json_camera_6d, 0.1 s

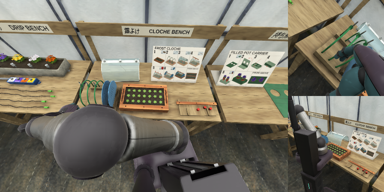R -396 120 598, 0 51 86, -22 -84 50, 91, tips 15 -7 124, 24 97 126, 6 100 125, -10 40 66, -21 39 60. Base. Camera 787, 0 -51 -86
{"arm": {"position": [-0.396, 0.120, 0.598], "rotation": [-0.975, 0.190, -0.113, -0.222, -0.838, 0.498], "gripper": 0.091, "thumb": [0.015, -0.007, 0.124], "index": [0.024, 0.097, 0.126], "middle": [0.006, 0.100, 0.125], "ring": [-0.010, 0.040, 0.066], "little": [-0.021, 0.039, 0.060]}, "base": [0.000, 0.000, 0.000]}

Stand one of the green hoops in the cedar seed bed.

{"arm": {"position": [-0.389, 0.091, 0.598], "rotation": [-0.945, 0.283, -0.167, -0.328, -0.812, 0.483], "gripper": 0.072, "thumb": [0.015, 0.005, 0.124], "index": [0.024, 0.086, 0.125], "middle": [0.006, 0.089, 0.125], "ring": [-0.009, 0.041, 0.066], "little": [-0.021, 0.039, 0.060]}, "base": [0.000, 0.000, 0.000]}
